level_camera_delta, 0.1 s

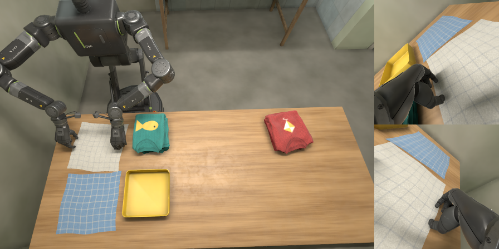R -638 1059 386, 3 100 2, -4 2 -100, 21, tips 15 21 124, 15 72 125, 7 43 74, -10 40 66, -21 39 59. L -385 1058 378, -3 100 2, 4 -2 100, 23, tips 15 -21 125, 15 -73 125, 6 -43 74, -9 -40 66, -21 -39 59. Base. Camera 1074, -1 91 42, 100 1 0

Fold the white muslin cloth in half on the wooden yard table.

R500501503500500500500t499500500i500500501m500500500r500500500l500500500 L500501503501500500499t500499500i500501500m500500500r500500500l500500500 B500500500
